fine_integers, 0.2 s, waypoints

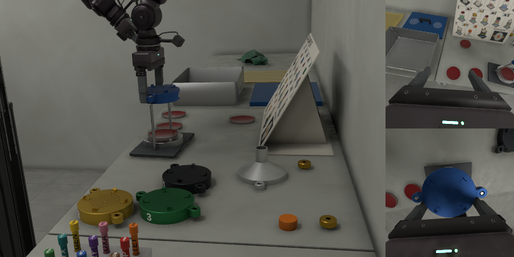R 377 -94 154, -1 0 -100, -35 -94 0, 108. L 377 256 239, 70 -12 -71, -18 -98 0, 95. Base. Camera 402 -1350 438, 6 95 -30, 100 -8 -5
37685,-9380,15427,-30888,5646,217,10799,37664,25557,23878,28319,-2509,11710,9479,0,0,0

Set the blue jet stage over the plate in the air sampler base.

37709,-9456,12547,-30897,5654,179,9500,37692,25542,23875,28329,-2515,11710,9479,-7,16,2
